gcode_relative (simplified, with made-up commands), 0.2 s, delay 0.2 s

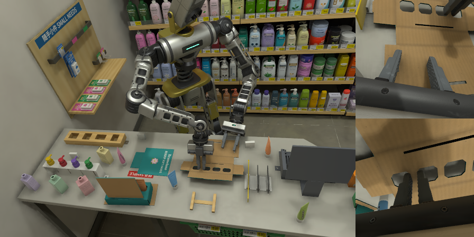R 533 -248 38, 32 -26 -91, 64 77 0, 11. L 498 -73 17, 52 -72 -46, -81 -59 0, 46. Base. Camera 1183 -550 1027, -69 25 -68, 47 87 -15

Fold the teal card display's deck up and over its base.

T1 G91 G1 X-6.0 Y4.9 Z8.1 A-5.9 B-7.2 C0.3 S9.1
